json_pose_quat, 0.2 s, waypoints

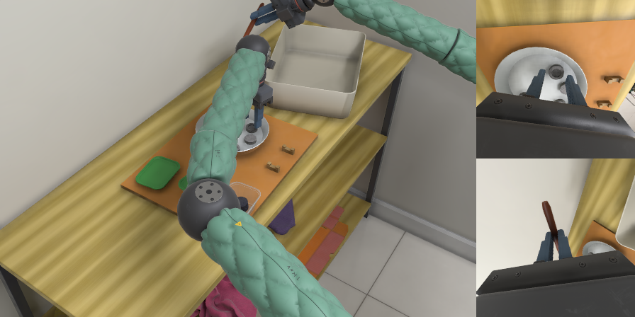R 1061 -278 260, 72 45 -53, -34 -43 -84, 11. L 936 -152 52, 0 1 -100, -100 -2 0, 41. Camera 72 632 972, 56 -48 -67, -65 -76 0
{"right": {"position": [1.061, -0.278, 0.260], "rotation": [0.404, -0.800, 0.351, -0.272], "gripper": 0.011}, "left": {"position": [0.936, -0.152, 0.052], "rotation": [0.001, -0.715, 0.699, 0.003], "gripper": 0.041}}

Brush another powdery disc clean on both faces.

{"right": {"gripper": 0.000}, "left": {"position": [0.935, -0.152, 0.042], "rotation": [-0.001, -0.715, 0.699, 0.001]}}
